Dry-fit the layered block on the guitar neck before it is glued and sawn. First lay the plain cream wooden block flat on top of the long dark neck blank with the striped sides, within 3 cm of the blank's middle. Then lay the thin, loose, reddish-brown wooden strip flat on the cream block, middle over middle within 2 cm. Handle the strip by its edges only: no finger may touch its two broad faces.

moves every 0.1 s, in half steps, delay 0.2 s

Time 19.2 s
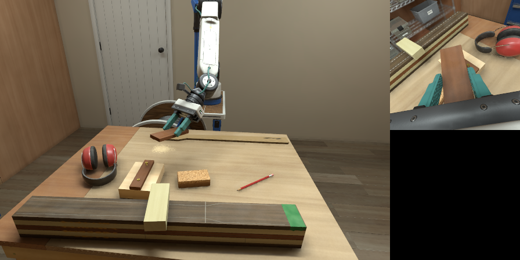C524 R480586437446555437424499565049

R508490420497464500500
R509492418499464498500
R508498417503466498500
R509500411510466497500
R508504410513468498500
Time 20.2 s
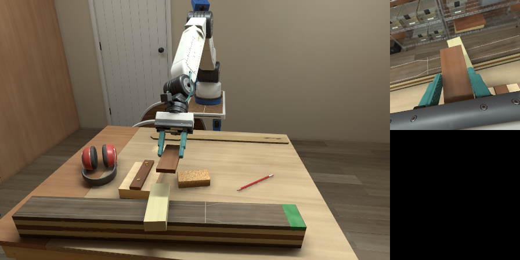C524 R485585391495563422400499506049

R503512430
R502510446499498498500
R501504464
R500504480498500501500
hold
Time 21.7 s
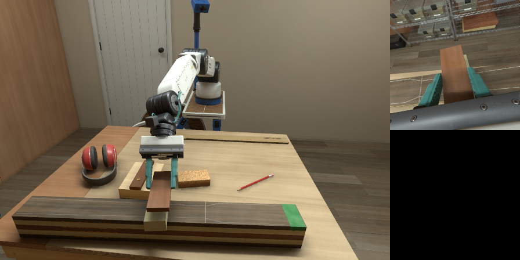C524 R480592368503564424400500497049

R497522500
R498514501
R498508501
hold
R500500500
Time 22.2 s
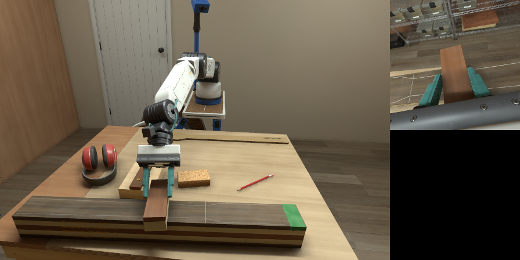C524 R479598368503564424400501497049

hold
hold
R500500500500500500531
hold
hold
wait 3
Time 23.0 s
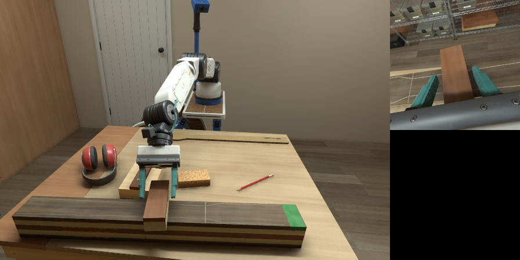C524 R479599368503564424400500497079

R500492503
R500480507
R501456514
R501430524
R501416539
R504416552
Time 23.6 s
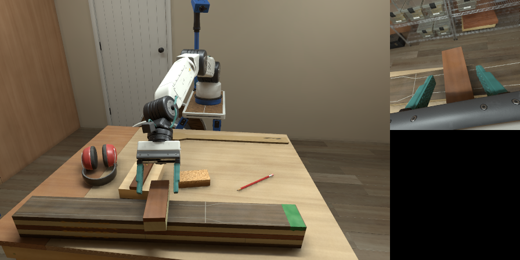C524 R479594369503564424400501497080

R507426560
R508444561
R508466551
R505480534
R504492519
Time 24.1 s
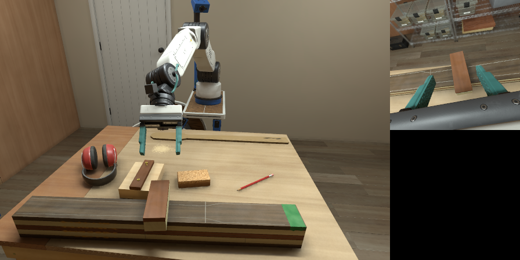C524 R480575381503564423400500497080

hold
hold
hold
hold
hold
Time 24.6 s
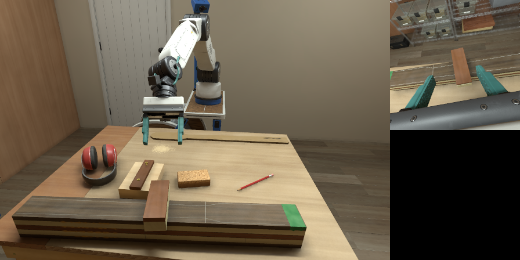C524 R481571388503564424400500497080

hold
hold
hold
hold
hold
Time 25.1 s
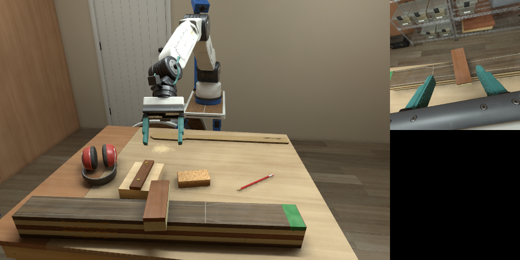C524 R481571388503564424400501497080

hold
hold
hold
hold
hold
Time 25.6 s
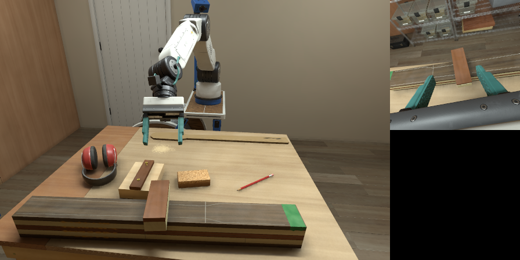C524 R481571388503564424400501497080

done
